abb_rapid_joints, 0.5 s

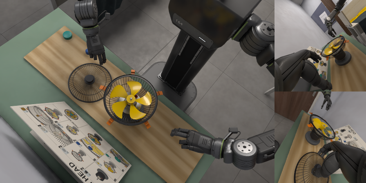R joints 67 80 -77 124 95 -49 -23, 413 -234 156, 0 1 -100, 48 88 0, 42, tips 13 12 104, 20 66 106, 5 67 106, -8 34 55, -17 33 50. L joints 90 79 -100 109 142 -42 -69, 467 236 212, 14 -36 -92, -32 86 -39, 70, tips 13 2 105, 20 -80 105, 5 -80 106, -8 -34 55, -18 -33 50. Torso joints 732. Base. Camera 721 147 947, -34 -18 -92, -66 74 10
T_ROB_R: MoveAbsJ [67.4,79.8,-77.2,123.9,95.4,-49.2,-22.9], vmax, fine, tool0;
T_ROB_R: g_MoveTo 41.9;
T_ROB_R: Set_thumb [12.9,12.0,104.3];
T_ROB_R: Set_index [19.7,66.4,105.6];
T_ROB_R: Set_middle [5.4,66.6,105.6];
T_ROB_R: Set_ring [-8.2,34.3,55.1];
T_ROB_R: Set_little [-17.5,33.1,49.8];
T_ROB_L: MoveAbsJ [90.3,78.8,-100.1,108.5,141.8,-42.0,-69.4], vmax, fine, tool0;
T_ROB_L: g_MoveTo 69.6;
T_ROB_L: Set_thumb [13.1,1.9,104.7];
T_ROB_L: Set_index [20.0,-80.3,105.5];
T_ROB_L: Set_middle [5.4,-80.3,105.5];
T_ROB_L: Set_ring [-8.1,-33.5,55.3];
T_ROB_L: Set_little [-17.8,-33.2,49.6];
Set_torso [731.6];
Set_base [0.0,0.0,0.0];

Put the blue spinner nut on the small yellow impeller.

T_ROB_R: MoveAbsJ [55.5,86.9,-81.3,105.3,120.2,-49.1,-75.1], vmax, fine, tool0;
T_ROB_R: g_MoveTo 42.3;
T_ROB_R: Set_thumb [13.0,11.9,104.3];
T_ROB_R: Set_index [19.7,66.6,105.6];
T_ROB_R: Set_little [-17.3,33.1,49.9];
T_ROB_L: MoveAbsJ [90.3,78.7,-100.1,108.5,141.7,-42.0,-69.4], vmax, fine, tool0;
T_ROB_L: g_MoveTo 69.5;
T_ROB_L: Set_thumb [13.3,1.5,104.8];
T_ROB_L: Set_index [20.0,-80.0,105.5];
T_ROB_L: Set_middle [5.3,-79.8,105.6];
T_ROB_L: Set_ring [-8.1,-33.5,55.0];
T_ROB_L: Set_little [-17.4,-33.3,49.0];
Set_base [0.1,0.1,0.0];
